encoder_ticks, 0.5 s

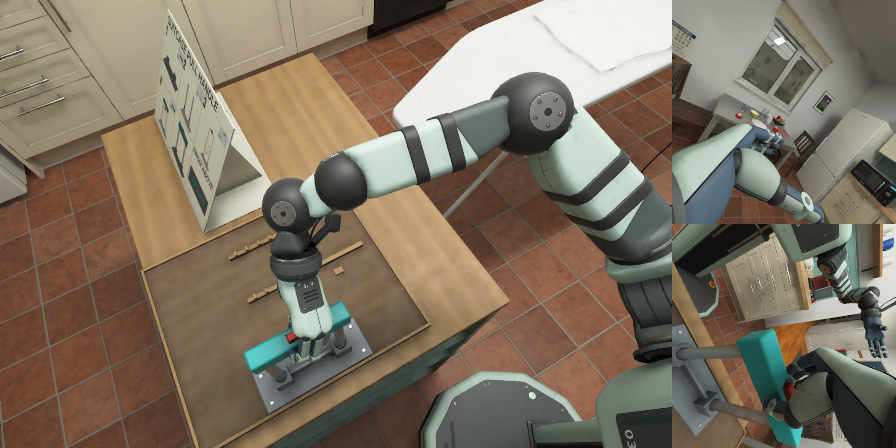R joints 131 33 40 78 13 -66 -137, 548 -147 222, 35 25 -91, -57 82 1, 23, tips 12 21 104, 16 56 105, 4 57 104, -11 56 102. L joints 142 79 78 140 46 27 41, 465 187 422, 58 -82 -4, -82 -58 0, 81, tips 13 10 103, 18 -89 104, 3 -89 105, -11 -90 102. Torso joints 686. Base. Camera 463 -14 794, 7 -49 -87, -100 -6 -5
3536,2422,2501,2940,2193,1301,491,23,12,21,104,16,56,105,4,57,104,-11,56,102,3664,2945,2941,3646,2566,2355,2516,81,13,10,103,18,-89,104,3,-89,105,-11,-90,102,686,0,0,2048

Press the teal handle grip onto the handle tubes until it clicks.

3546,2419,2500,2938,2196,1290,500,9,14,42,98,17,45,102,4,51,103,-11,53,101,3670,2948,2944,3650,2573,2353,2522,81,13,10,103,18,-89,104,3,-89,105,-11,-90,102,686,0,0,2048
